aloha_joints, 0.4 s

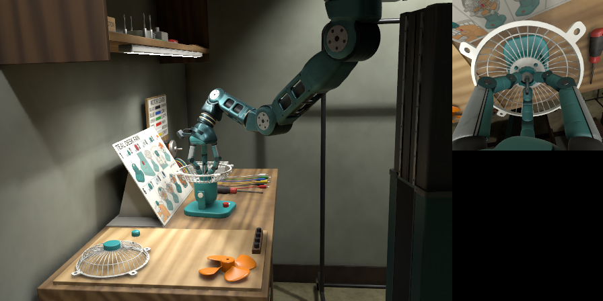R joints 52 45 62 40 -100 106, 465 -376 146, -1 0 -100, -84 -54 1, 24, tips 0 -20 152, 18 10 153, -18 10 153. Torso joints 772. Base. Camera 383 1102 495, 1 -98 -19, -100 0 -3
[0.902, 0.791, 1.089, 0.703, -1.750, 1.842, 0.16, 0.000, -0.020, 0.152, 0.018, 0.010, 0.153, -0.018, 0.010, 0.153, 0.772, 0.000, 0.000, 0.000]

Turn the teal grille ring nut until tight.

[0.890, 0.976, 0.672, 0.659, -1.928, 1.249, 0.16, 0.000, -0.020, 0.152, 0.018, 0.010, 0.153, -0.018, 0.010, 0.153, 0.772, 0.000, 0.000, 0.000]
